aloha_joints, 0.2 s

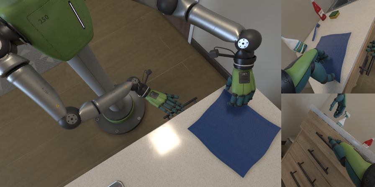R joints 47 9 -98 81 -23 -69 100, 546 89 775, 50 6 -86, 86 13 50, 28, tips 55 104 74, 26 140 101, 5 153 102, -16 144 99, -40 123 85. L joints 72 22 -53 38 81 -67 -46, 751 214 965, 0 1 -100, -63 77 1, 50, tips 15 -14 124, 21 -80 125, 4 -80 126, -12 -81 122, -27 -83 109. Camera 722 -166 1623, -36 24 -90, 76 63 -14
[1.259, 0.378, -0.928, 0.657, 1.418, -1.165, -0.800, 0.53, 0.015, -0.014, 0.124, 0.021, -0.080, 0.125, 0.004, -0.080, 0.126, -0.012, -0.081, 0.122, -0.027, -0.083, 0.109, 0.828, 0.149, -1.707, 1.418, -0.398, -1.212, 1.748, 0.29, 0.055, 0.104, 0.074, 0.026, 0.140, 0.101, 0.005, 0.153, 0.102, -0.016, 0.144, 0.099, -0.040, 0.123, 0.085]

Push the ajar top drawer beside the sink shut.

[1.261, 0.356, -0.926, 0.606, 1.420, -1.150, -0.833, 0.53, 0.015, -0.014, 0.124, 0.021, -0.080, 0.125, 0.004, -0.080, 0.125, -0.012, -0.081, 0.122, -0.027, -0.082, 0.109, 0.854, 0.159, -1.690, 1.372, -0.371, -1.149, 1.751, 0.29, 0.055, 0.103, 0.074, 0.026, 0.142, 0.098, 0.005, 0.153, 0.102, -0.019, 0.145, 0.097, -0.040, 0.124, 0.085]
